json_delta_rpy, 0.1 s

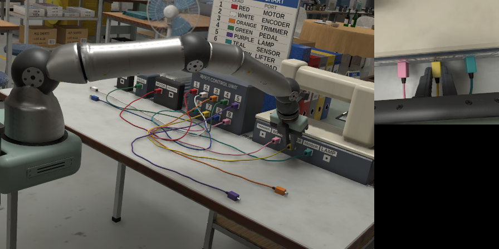R 763 -353 853, 49 0 -87, 0 -100 0, 15. Base. Camera -615 -978 1364, 75 58 -32, 64 -76 14

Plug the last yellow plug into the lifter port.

{"arm": {"position": {"x": 2.1, "y": 0.3, "z": 0.1}, "grip": 0.00}}
